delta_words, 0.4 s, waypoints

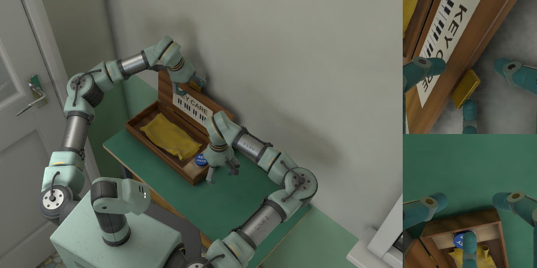R 45 1244 829, 0 100 0, -100 0 -2, 56, tips 0 -36 146, 31 18 146, -31 18 146. L -46 1131 1133, 29 91 30, -31 -21 93, 60, tips 0 38 147, 33 -19 147, -33 -19 147. Base. Camera 1369, -1 78 62, 100 1 0

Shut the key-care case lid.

R right 0 tipaway 0 close 1t500500500i499500500m500500500 L left 33 down 8 near 39 tipaway 0 open 1t500500500i500500500m500500500 B500500500
